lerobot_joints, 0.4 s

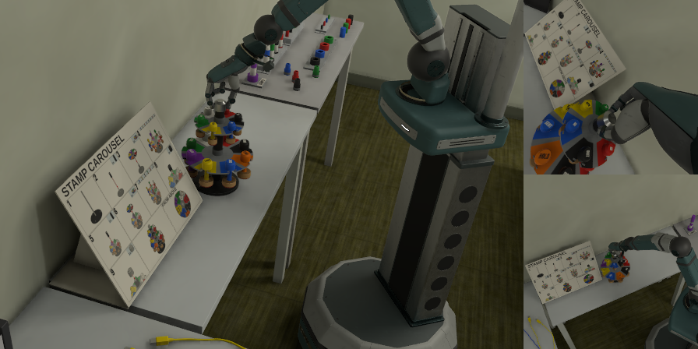R joints 9 24 109 9 0, 625 -72 256, 0 0 -100, 99 -15 0, 14, tips 15 28 124, 15 68 125, 7 44 63. Torso joints 702. Base. Camera 1073 1408 1071, -31 -77 -55, -95 31 9
{"j1.pos": 8.8, "j2.pos": 24.0, "j3.pos": 109.4, "j4.pos": 9.4, "j5.pos": 0.0, "grip.pos": 14, "thumb_x.pos": 15.3, "thumb_y.pos": 27.5, "thumb_z.pos": 124.2, "index_x.pos": 15.2, "index_y.pos": 68.0, "index_z.pos": 125.0, "middle_x.pos": 6.8, "middle_y.pos": 44.2, "middle_z.pos": 63.3, "t1.pos": 701.5, "forward.pos": 0.0, "left.pos": 0.0, "turn_left.pos": 0.0}

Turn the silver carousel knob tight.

{"j1.pos": 8.8, "j2.pos": 24.0, "j3.pos": 109.4, "j4.pos": 9.5, "j5.pos": 0.0, "grip.pos": 16, "thumb_x.pos": 0.9, "thumb_y.pos": 27.7, "thumb_z.pos": 124.3, "index_x.pos": 28.7, "index_y.pos": 68.9, "index_z.pos": 125.0, "middle_x.pos": 6.8, "middle_y.pos": 44.2, "middle_z.pos": 66.3, "t1.pos": 701.5, "forward.pos": 0.1, "left.pos": 0.0, "turn_left.pos": 0.0}
